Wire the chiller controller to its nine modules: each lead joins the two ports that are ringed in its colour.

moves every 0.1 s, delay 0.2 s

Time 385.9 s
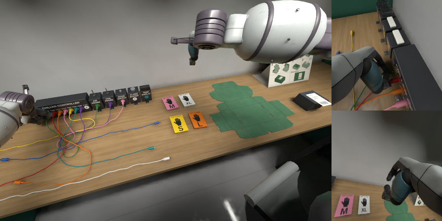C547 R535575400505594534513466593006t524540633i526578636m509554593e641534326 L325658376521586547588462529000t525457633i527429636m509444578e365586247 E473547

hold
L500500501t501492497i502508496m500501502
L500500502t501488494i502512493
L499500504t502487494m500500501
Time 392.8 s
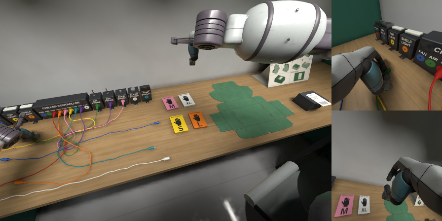C547 R535575400505594534513466593006t524540633i526578636m509554593e641534326 L311667351504591542600500491008t525463634i526422636m509446586e353586216 E473547

Lt500499500m500500503
hold
L500496499
L500491497
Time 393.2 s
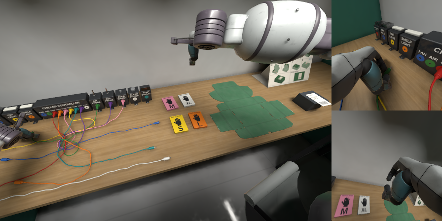C547 R535575400505594534513466593006t524540633i526578636m509554593e641534326 L311667351504591542600500491006t525461634i526422636m509446592e353586216 E473547

L499487495
L499487492e494490490
L498488488
L498490485
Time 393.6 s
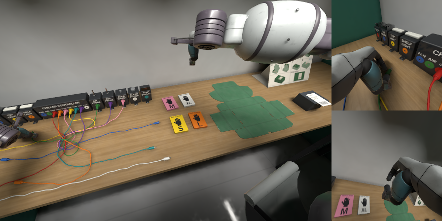C547 R535575400505594534513466593006t524540633i526578636m509554593e641534326 L311664349504591542600500491006t525461634i526422636m509446593e352584213 E473547

L499493488
hold
hold
hold
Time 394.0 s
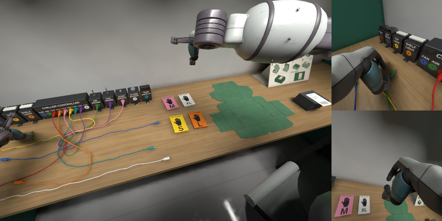C547 R535575399505594534513466593006t524540633i526578636m509554593e641534327 L311660344504591542600500491006t525461634i526422636m509446593e350581208 E473547

hold
hold
hold
L501500500500496500500
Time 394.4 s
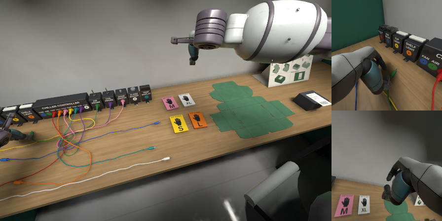C547 R535575399505594534513466593006t524540633i526578636m509554593e641534326 L311660344504591542600500491006t525461634i526422636m509446593e350581208 E473547

L502499501500492500500
L504499502500488500500
L504499502500484500500
L506499502500482500500
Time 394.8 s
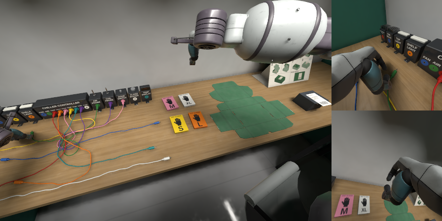C547 R535575399505594534513466593006t524540633i526578636m509554593e641534326 L311659345501591542600500499006t525461634i526422636m509446593e351583210 E473547

L505499501500482501500e506505520
L505500502500482501500
L505501502499482500500
L506502503499482500500
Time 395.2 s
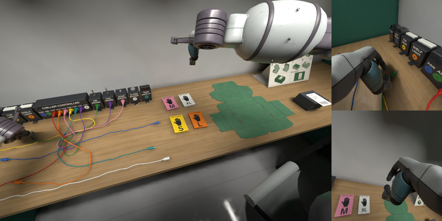C547 R535575399505594534513466593006t524540633i526578636m509554593e641534326 L313659345490590542597500523006t525461634i526422636m509446593e353585217 E473547

L505501502499482500500
L504502502499485500500
L504501502500489500500
L502501501
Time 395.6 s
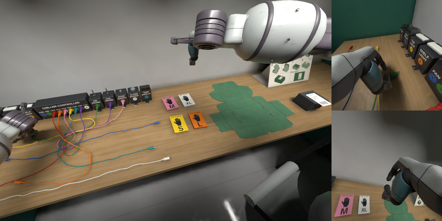C547 R535575400505594534513466593006t524540633i526578636m509554593e641534326 L314660345481591538589500546006t525461634i526422636m509446593e357589226 E473547

hold
L499500499499499500500
L500500500
L500500500500500500500
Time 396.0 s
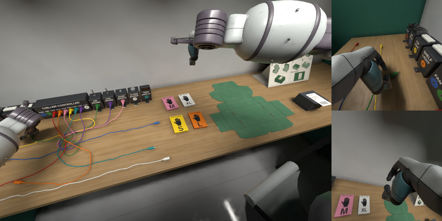C547 R535575400505594534513466593006t524540633i526578636m509554593e641534326 L315660346478591536585500552006t525461634i526422636m509446593e358590228 E473547

L500502501
L495505507500498500500e504500512
L490510513500495500500e509502523
L490513514500495500500e512504525
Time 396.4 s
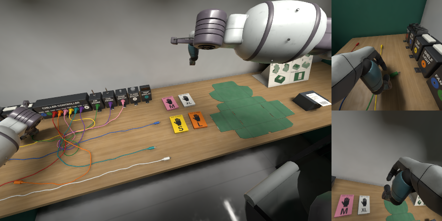C547 R535575400505594534513466593006t524540633i526578636m509554593e641534326 L315660346478591536585500553006t525461634i526422636m509446593e359590230 E473547

L493515510500496500500e510506518
L496512505e507505511
L499512501e505505505
L499505500e502502502
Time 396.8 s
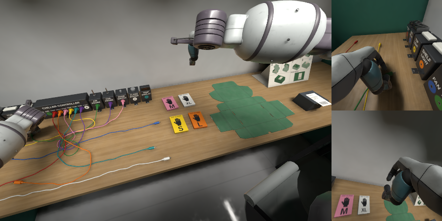C547 R535575399505594534513466593006t524540633i526578636m509554593e641534326 L311665351476591534581499558006t525461634i526422636m509446593e363592238 E473547

hold
hold
Lt499500500
L500502499t499499500i500502500
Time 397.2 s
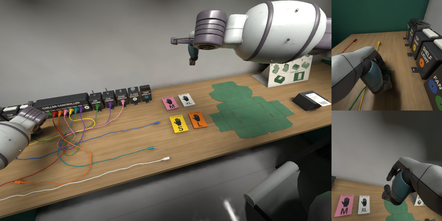C547 R535575400505594534513466593006t524540633i526578636m509554593e641534327 L311668351476591535581500558006t525461633i527423636m509446593e363592239 E473547

Lt499496500i500506500
hold
Lt499496500i500505500
Lt500500499i501502499
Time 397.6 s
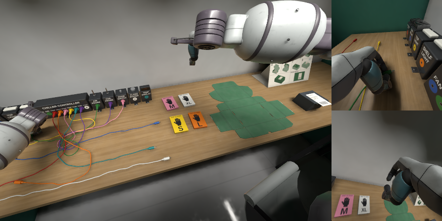C547 R535575400505594534513466593006t524540633i526578636m509554593e641534327 L311668351476591535581499558002t525459633i527426636m509446593e363592238 E473547

Lt500496498i501505497m500500497
Lt501492496i502509495m500501496
Lt501490496i502510495
Lt501490496i502510495m500500496
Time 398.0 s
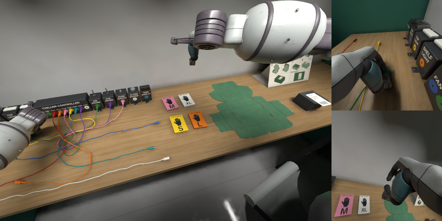C547 R535575400505594534513466593006t524540633i526578636m509554593e641534326 L311668351476591535581499558000t525458632i527428635m509446591e363592238 E473547

Lt501490496m500500496
Lm500500496
Lm500500496
Lm500500496
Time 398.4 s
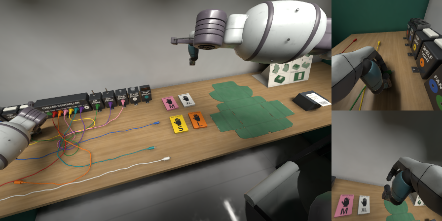C547 R535575400505594534513466593006t524540633i526578636m509554593e641534326 L311668351476591535581499558000t525457632i528430635m509446586e363592238 E473547

hold
L500500500m500500497
L500496500
L500491500t501492497i501508496m500499498
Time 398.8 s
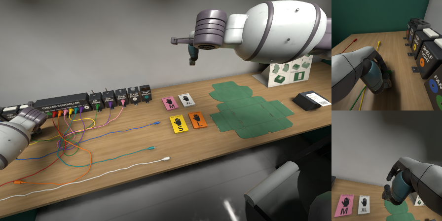C547 R535575400505594534513466593006t524540633i526578636m509554593e641534326 L311668351476591535581500558000t525457632i528430635m509446582e363592238 E473547

L499483501t500495498i500505498m500499498
L500477501t501496499i500504499m500498498
L500472500
L500473500i501504498
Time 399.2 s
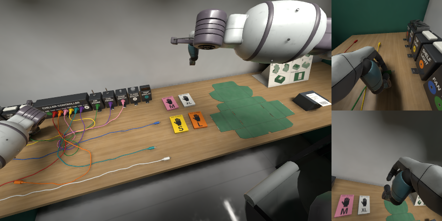C547 R535575400505594534513466593006t524540633i526578636m509554593e641534326 L311663351476591534581500558000t524457632i527429635m509445579e362590237 E473547

L500482500e495491499
hold
hold
hold
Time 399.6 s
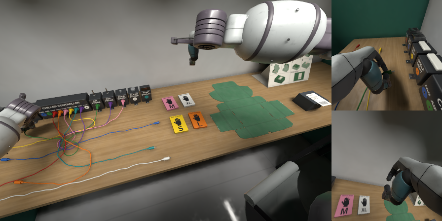C547 R535575400505594534513466593006t524540633i526578636m509554593e641534326 L311654351476591535581500558000t525457633i527429636m509444578e360587236 E473547

L504491501501502498500
L508480502502504495500
L513467503503506492500t501495498i501505497
L518463505504508489500e488484485
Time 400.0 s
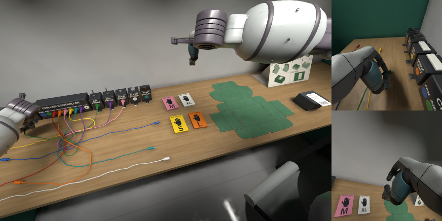C547 R535575399505594534513466593006t524540633i526578636m509554593e641534326 L312652351478591536582498557000t525457633i527429636m509444578e359586234 E473547

L522470505506510488500
L524486506508511489500t501494497i501506497
L524509506509511490500t501493497i501507497
L522527508510510491500t501491496i501508496
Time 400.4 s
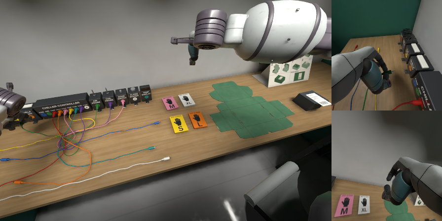C547 R535575400505594534513466593006t524540633i526578636m509554593e641534326 L322639354497589545587480544000t525457633i527429635m509444578e355582227 E473547

L515538513507508491500i501509495
L507539519503506492500t502490496i502510495e509513511
L500534524498504494500
L495528525496503495500t502489495
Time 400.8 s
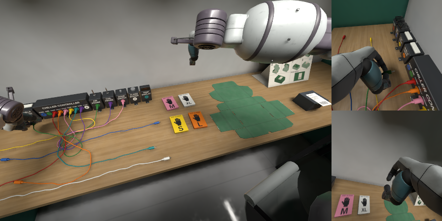C547 R535575400505594534513466593006t524540633i526578636m509554593e641534327 L329649358512584552589467532000t524457632i527430635m509444578e357588226 E473547

L495517522496502496500
L495507516496501498500
L496500511
L498500507t502491496i501509496
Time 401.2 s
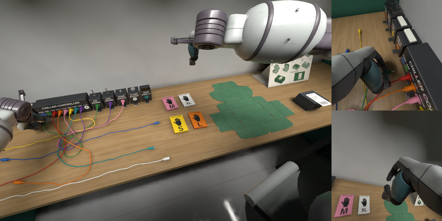C547 R535575399505594534513466593006t524540633i526578636m509554593e641534326 L327659367520586547588462530000t525456633i528430635m509444578e362589237 E473547

L499501503500500500500t501494498i500506498
L500500502t501495498i500505498
hold
L500501501i501505497
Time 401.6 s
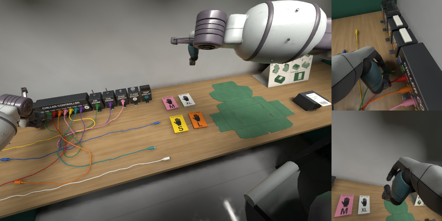C547 R535575400505594534513466593006t524540633i526578636m509554593e641534326 L326659370521586546588463531000t525457633i527429636m509444578e363589241 E473547

hold
L500500500
hold
hold
